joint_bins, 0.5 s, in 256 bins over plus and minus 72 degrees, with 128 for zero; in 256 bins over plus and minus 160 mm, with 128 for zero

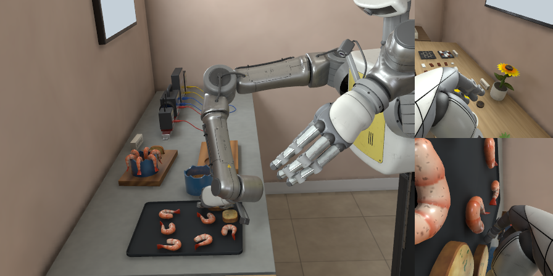R joints 89 22 -116 94 -119 102 -83, 523 -189 17, -18 -74 -64, 96 -27 4, 49, tips 11 6 134, 17 96 135, 7 47 81, -11 43 71. L joints 89 128 -65 134 -100 59 -63, 461 415 446, 65 -39 -65, -49 -87 3, 104, tips 9 10 133, 25 -112 135, 6 -113 135, -11 -113 131. Torso joints 715. Camera 675 1113 756, -10 -93 -36, -99 13 -7

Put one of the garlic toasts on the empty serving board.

128 128 128 128 128 128 128 103 129 131 128 128 123 128 128 128 128 128 128 128 128 128 128 128 128 128 128 255 128 128 128 128 128 128 128 128 128 128 128 128 129
